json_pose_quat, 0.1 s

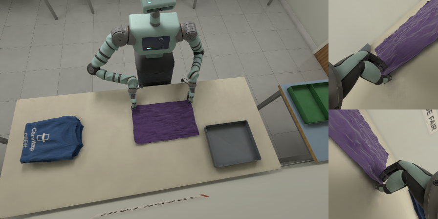R 401 -212 19, 26 -16 -95, 96 0 26, 17, tips 12 25 104, 18 54 105, 4 54 105. L 400 232 18, 26 -16 -95, -97 0 -26, 21, tips 12 -23 104, 18 -56 105, 3 -56 105. Base. Camera 955 -130 1202, -39 12 -92, 15 99 6
{"right": {"position": [0.401, -0.212, 0.019], "rotation": [0.149, 0.706, 0.691, 0.038], "gripper": 0.017, "thumb": [0.012, 0.025, 0.104], "index": [0.018, 0.054, 0.105], "middle": [0.004, 0.054, 0.105]}, "left": {"position": [0.400, 0.232, 0.018], "rotation": [0.036, -0.691, 0.707, -0.149], "gripper": 0.021, "thumb": [0.012, -0.023, 0.104], "index": [0.018, -0.056, 0.105], "middle": [0.003, -0.056, 0.105]}, "base": [0.000, 0.000, 0.000]}

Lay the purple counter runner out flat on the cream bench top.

{"right": {"position": [0.391, -0.213, 0.020], "rotation": [0.135, 0.704, 0.696, 0.028], "gripper": 0.024, "thumb": [0.012, 0.020, 0.104], "index": [0.018, 0.059, 0.105], "middle": [0.004, 0.059, 0.105]}, "left": {"position": [0.390, 0.232, 0.019], "rotation": [0.028, -0.693, 0.707, -0.138], "gripper": 0.025, "thumb": [0.012, -0.020, 0.104], "index": [0.018, -0.058, 0.106], "middle": [0.003, -0.058, 0.105]}}
